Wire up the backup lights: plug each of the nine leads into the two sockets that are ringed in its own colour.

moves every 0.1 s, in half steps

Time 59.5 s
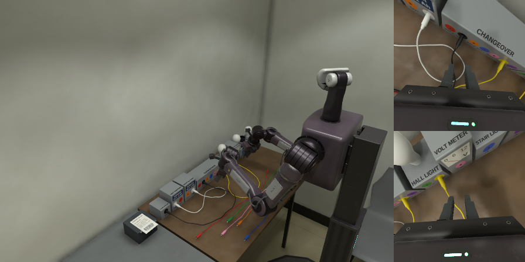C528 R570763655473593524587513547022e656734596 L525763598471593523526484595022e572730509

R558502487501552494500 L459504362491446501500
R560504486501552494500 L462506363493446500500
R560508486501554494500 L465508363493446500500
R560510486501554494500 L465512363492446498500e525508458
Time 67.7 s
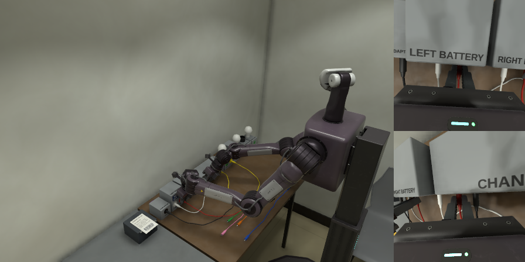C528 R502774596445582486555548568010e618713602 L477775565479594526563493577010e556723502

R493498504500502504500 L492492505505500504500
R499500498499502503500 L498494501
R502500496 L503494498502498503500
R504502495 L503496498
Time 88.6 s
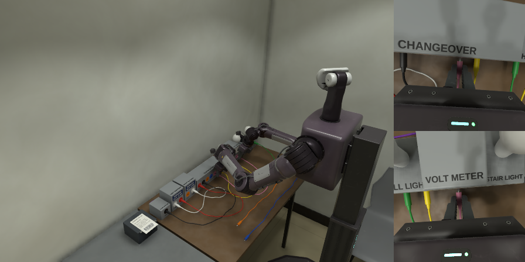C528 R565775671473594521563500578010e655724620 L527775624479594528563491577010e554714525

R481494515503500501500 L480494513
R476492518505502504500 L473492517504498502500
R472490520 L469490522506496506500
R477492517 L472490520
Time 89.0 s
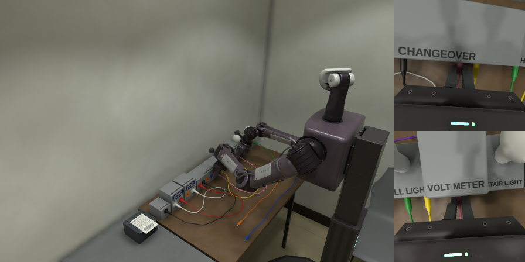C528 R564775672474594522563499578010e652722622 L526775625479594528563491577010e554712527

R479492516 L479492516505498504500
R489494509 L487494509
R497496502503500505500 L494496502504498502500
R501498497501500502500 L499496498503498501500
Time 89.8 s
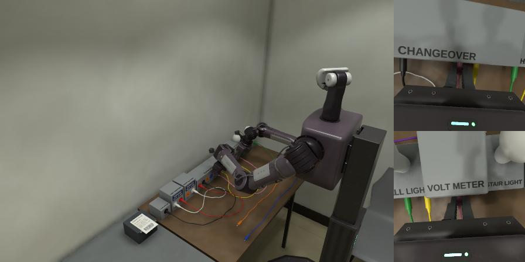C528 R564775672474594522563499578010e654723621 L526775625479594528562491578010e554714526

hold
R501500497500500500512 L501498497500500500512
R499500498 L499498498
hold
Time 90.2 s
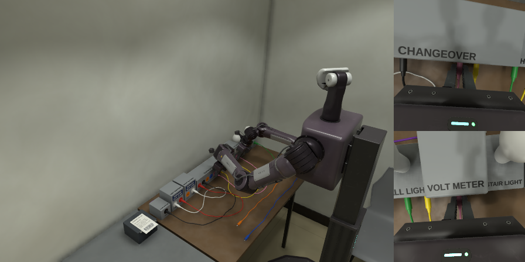C528 R564775672474594522563499578012e654723621 L526775625479594528562491578020e554713526

R499498498
R501496497 L501496497
R502490496 L502492496
R508474490 L507474488
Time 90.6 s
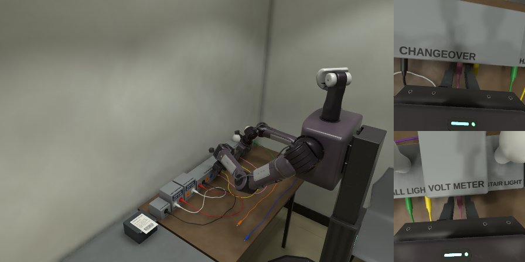C528 R564773672474594522563499578022e654723621 L526774624479594528563491577022e554713526

R517456486500504500500 L512456478500496500500e498504494
R550448485500518500500 L520450449500482500500
R580450487500534500500 L528454421498466501500
R605468490500548500500 L530470398497454502500e588568467
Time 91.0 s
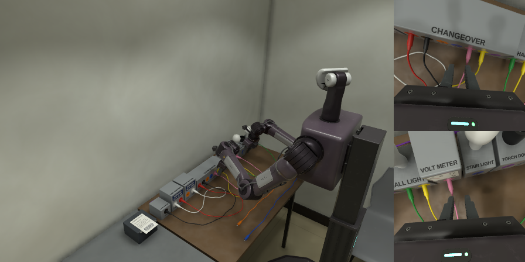C528 R577763670477594526576500565022e653729611 L530763612473593524548491587022e558720521

R619488493500556500500 L528488385497444502500e612572459
R624498497499560498500e546526435 L528500377496438500500e604556448
R624500497499562498500e553518445 L528504377494438499500
R623504495500562500500e557512456 L529508379494438499500
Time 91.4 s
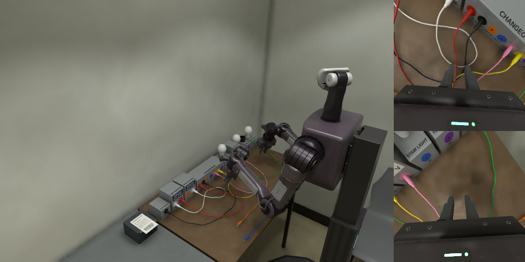C528 R601763669490594532595500530022e662735595 L536763589467594509510494599022e582733509

R620508494502560499500e559508462 L529512379496438500500
R620512494501560497500 L531514378494438499500
R622514493500560500500 L534516379496438498500
R622518493500560500500 L535520380496438498500
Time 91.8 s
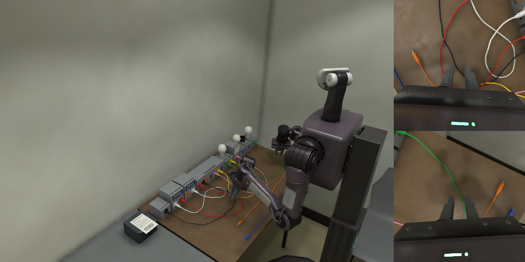C528 R631766668507594533598500478022e675736585 L543766559468594489459497591022e595736494

R619518493500558500500 L534522383496440498500e551496434
R607518493502554499500 L531520392496446498500e550492444
R593516493501548497500 L526518407496452498500e543490451
R568512495499534498500 L520514430497466499500e531490463
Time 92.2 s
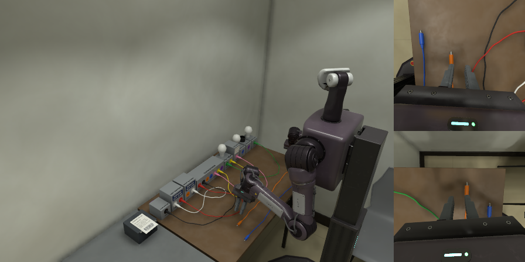C528 R654770666520594528582500443022e684734579 L549771537476594476427499568022e605734480

R544508495500522500500 L512508456499478498500e521492477
R522502498 L506504480499488498500e509496492
Le502500499
R501500497500500500500 L501500497
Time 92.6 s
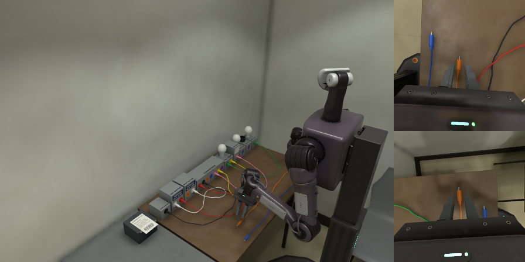C528 R658771666522594527578500437022e686734577 L550772533479594473422500563022e608733477

hold
R501498497
hold
hold
R499498498
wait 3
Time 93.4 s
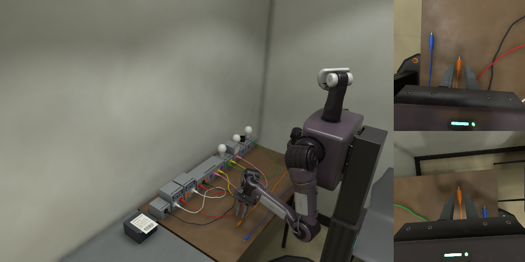C528 R657771666522594527578500437022e686734577 L550772533479594473422500563022e608733477

R502512499500500500496 L501514497501500502496
R503530501 L501530497e474496471
R504542502 L500540496e468496468
R501544502 L498542497
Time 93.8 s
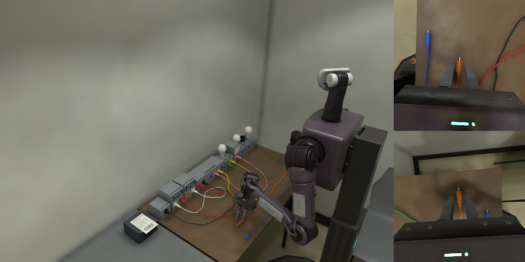C528 R658778666522594527578500437018e691733579 L550779533478594473422500563020e604733472

R500538500 L501536497
R502526499 L501526497
R501512497 L502514499
R501502497500500500482 L501504497500498500482
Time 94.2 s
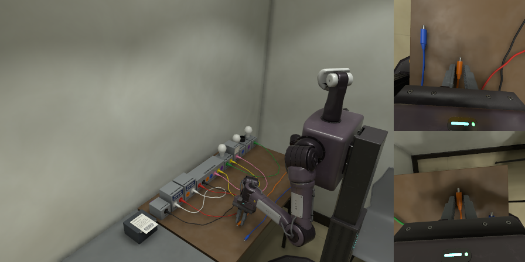C528 R658783667522594527578500437012e697730582 L550783533478594473422500563013e600732470

hold
hold
hold
R497498499 L498500501
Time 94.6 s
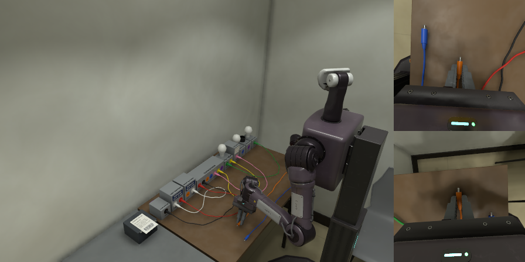C528 R658783666522594527578500437010e697731582 L550783533479594473422500562010e600732470

R486482504 L493492507
R470462512 L485478514
R446440520503498501500 L476462525500502500500
R426422521506494498500 L464454537500506500500
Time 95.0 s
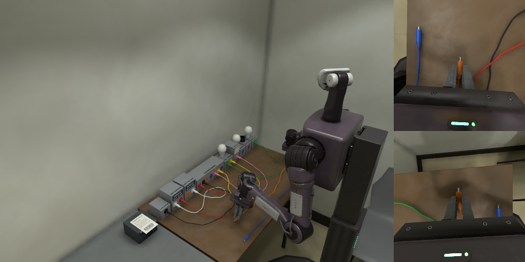C528 R651776669521594527578500438010e688734584 L547779536478594473422500563010e600734476

R411418517509488496500e440508543 L451454546500510500500
R402420510513482494500e449502550 L438460552500514500500e465510572
R396422508516478495500e457498556 L429470555501520502500e452506569
R392426502517476496500e460494556 L424480556501524502500
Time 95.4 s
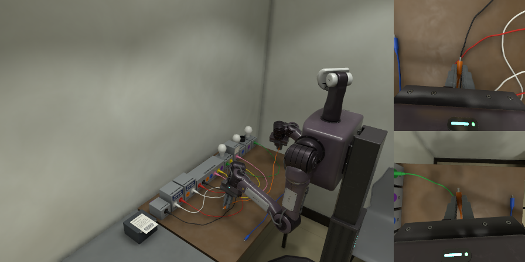C528 R626756673520589540587503451010e677734595 L531770550475594476431500573010e593736491

R389434490518474498500e460492552 L422488552500530500500
R386442481516470499500 L423494550500536500500
R383458466511466502500 L432494541501540502500
R382472450507462507500 L442494532503544501500
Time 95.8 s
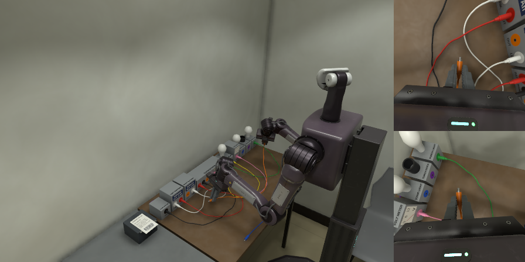C528 R600745668509584553596507473010e668733605 L515769561469594484454500589010e580734500

R387488435504458509500 L456494524503546501500
R390502425499456510500e463496502 L463494517501546502500
R393512419494454509500 L472494511500544500500
R396520412491454508500 L477494508500544500500
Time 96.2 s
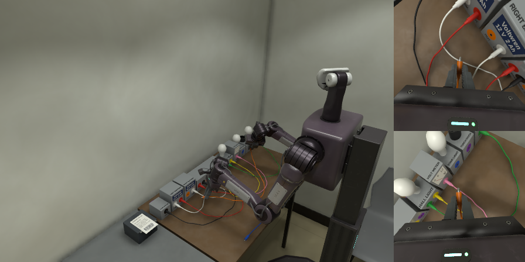C528 R575746651485585551599513507010e660732606 L507768565466594496488500599010e574732500

R403528408491454508500 L482496505500544500500
R408532405488454508500 L485494502500544500500
R411536402485454507500 L489494502500544500500
R413536401484454505500 L490494499500544500500
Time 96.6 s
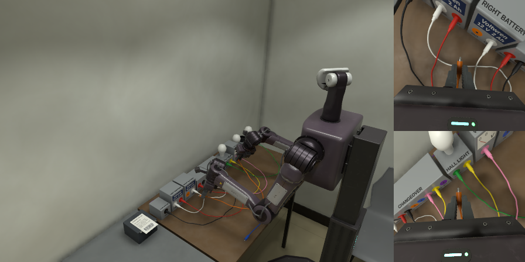C528 R554754630466587535590519539010e655730607 L504767565467594508522500597010e572731499

R415538400485454502500e451484512 L488494500500546500500e497500499
R414538399485454502500 L488496500500546500500e501500502
R416538402485454502500 L484502505500542500500e490496499
R417542408486454500500 L480512510500538500500e467490490
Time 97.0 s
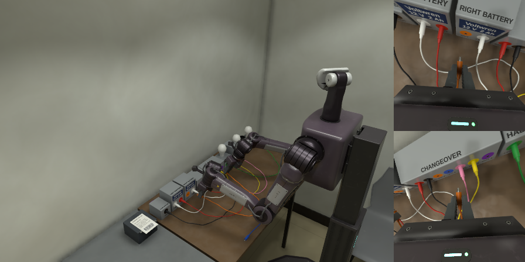C528 R537761611458589515574525562010e643726610 L500767566471594517550500586010e571731499

R421550436488464500500 L475524516501528502500e453482478
R432554468491474501500 L471532518500518500500
R454546494494486502500 L477528517
R473532510 L489518512
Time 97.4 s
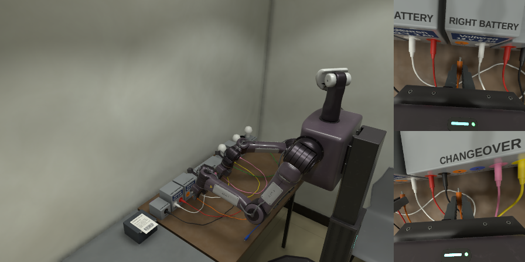C528 R521774603457590500560529575010e632720611 L494774570474594521563500578010e563728496

R490514511 L499506506
L503500501501500502500
L502498499
R503500501 L502498499
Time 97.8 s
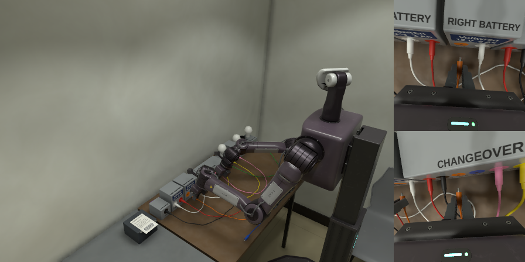C528 R521775604456590500560529574010e631719611 L494775571473594522563500578010e562727494

hold
hold
hold
R506498501 L506496501
hold
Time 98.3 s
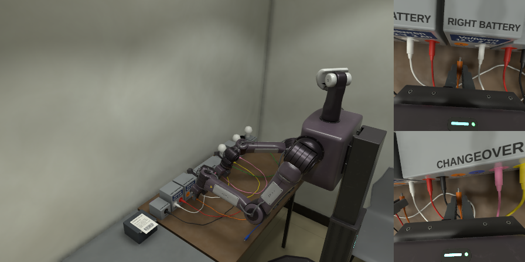C528 R521775604456590500560529574010e631719611 L494775571473594522563500578010e562727495

hold
hold
R494498509 L492498505
R486496516 L483496511
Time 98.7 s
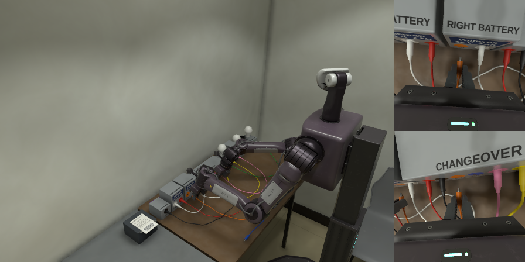C528 R520775605456590500560529574010e630719611 L493775571473594522563500578010e561727495

R483496518 L481496515
R486496516 L485498514497500499500
R489496512 L487496513
R489496512 L490496511
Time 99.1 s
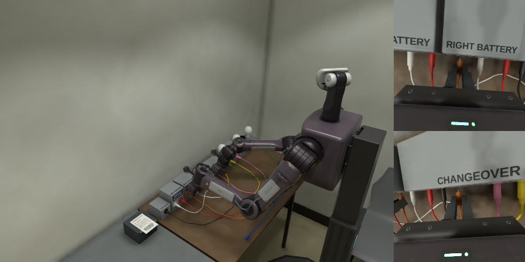C528 R516775609456590500560529574010e627716612 L488775575474594521563500578010e558725499

R487496513501500502500 L488496510501500502500
R485494517 L483494514502500503500
R478492521503502505500 L477492520505500504500
R473490524 L474490522506498506500
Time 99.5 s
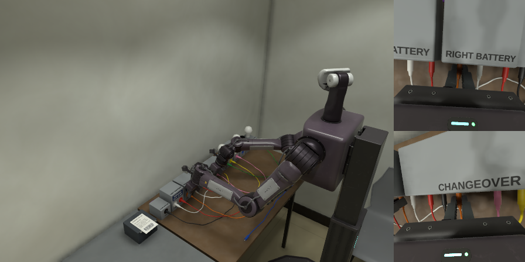C528 R514775610457590500560529575010e623713611 L487775576474594521563500578010e555723501

R478490521 L477490517
L479490516
R489492512 L489492509502498503500
R498494504503502505500 L498496501
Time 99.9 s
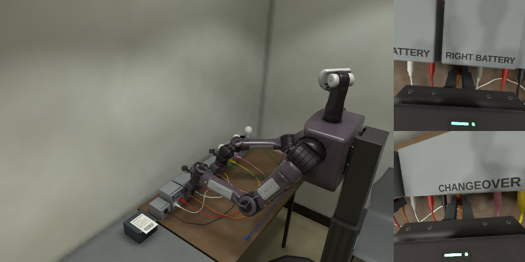C528 R514775610457590500560529575010e623713611 L486775576474594520563501578010e555722501

R503496501502502503500 L503498498504500502500
R506498498499500503500 L507498496503500501500
hold
hold
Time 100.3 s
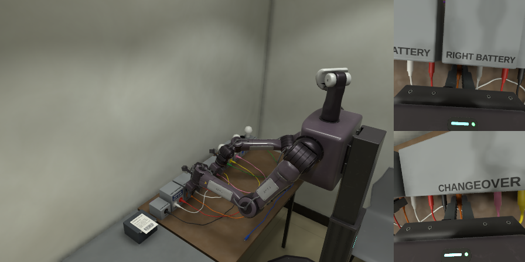C528 R514775610456590500560529575010e624714612 L486775576473594522563500578010e556724500

R504498502500502500512 L503498501498500501512
R502498503 L501498502
L501498502500500500500
hold
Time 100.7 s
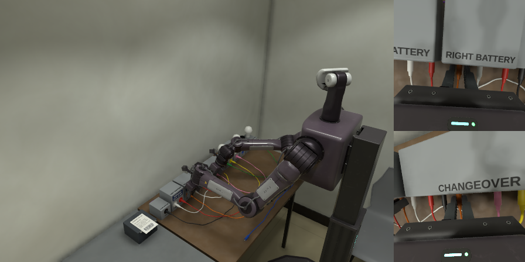C528 R514775610456590500560529574010e624714612 L486775576473594521563500578018e556723500

L503496501
R506492498 L504492500
R515474498 L508480495
R529456501 L513468491
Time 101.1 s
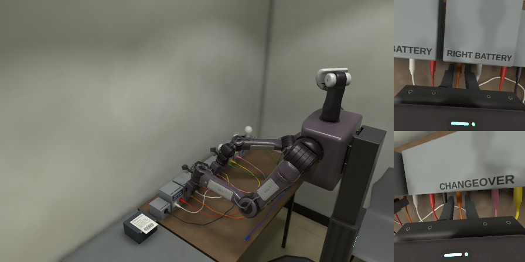C528 R515772610456590500560529574022e625715612 L487773576473594521563500578022e556724500

R561450511502510499500 L524454485500496500500
R594456521503524498500 L534446476500488500500
R619474530504534495500e578546493 L550460459500474500500
R630490536506540494500 L563480443500462500500
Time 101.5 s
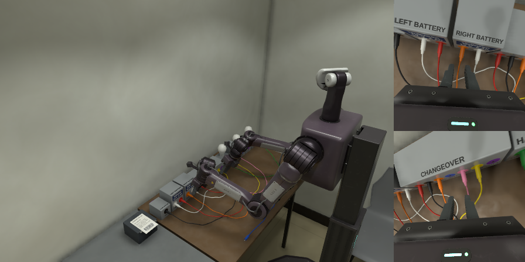C528 R537763615459591511574526562022e639724611 L495763568470594518551500586022e566729504

R632498536505542492500 L568492435500454500500
R634500535505542492500 L567496434499452498500
R633500534505542492500 L567498434497454499500
R634502535504544491500 L568500435498454501500
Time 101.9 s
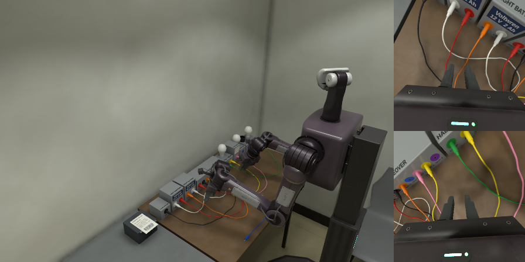C528 R566763623469592525591520536022e658733599 L510762554466594506518500598022e585735500

R634504535504544491500e565518427 L569502437500454500500
R634506535502542492500e566510436 L566504436499454498500
R633508534501542490500e570502443 L567508438499454498500
R635510532501544490500e570496450 L569510437500456500500
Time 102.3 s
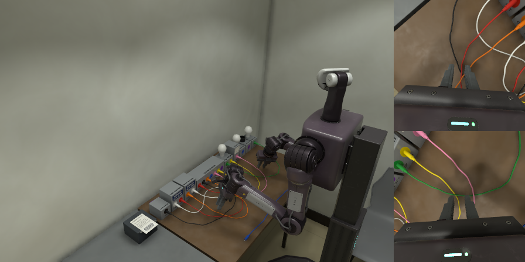C528 R592764630483593533598515509022e674736585 L523764541466594495487500599022e599736489

R636510531499544491500 L569510437500456500500
R635510530499542491500 L568512435500454500500
R633512529499542491500 L566514436500454500500
R634514531499542491500e545482455 L567514438500456500500
